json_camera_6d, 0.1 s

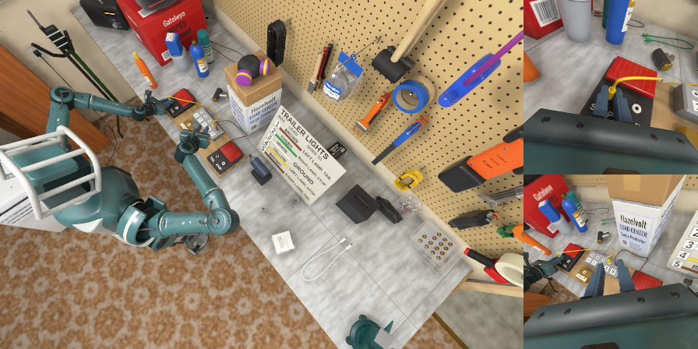R -253 -198 1102, 15 -58 80, 98 21 -4, 22. L -510 -409 1412, 47 -51 71, 82 54 -16, 11. Base. Camera 1274, 0 -32 -95
{"right": {"position": [-0.253, -0.198, 1.102], "rotation": [0.142, -0.789, -0.598, 0.978, 0.206, -0.040], "gripper": 0.022}, "left": {"position": [-0.510, -0.409, 1.412], "rotation": [0.308, -0.664, -0.681, 0.824, 0.544, -0.158], "gripper": 0.011}, "base": [0.000, 0.000, 0.000]}

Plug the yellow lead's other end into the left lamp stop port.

{"right": {"position": [-0.253, -0.198, 1.102], "rotation": [0.142, -0.789, -0.598, 0.978, 0.206, -0.040], "gripper": 0.022}, "left": {"position": [-0.510, -0.410, 1.410], "rotation": [0.308, -0.659, -0.686, 0.825, 0.545, -0.152], "gripper": 0.022}, "base": [0.000, 0.000, 0.000]}
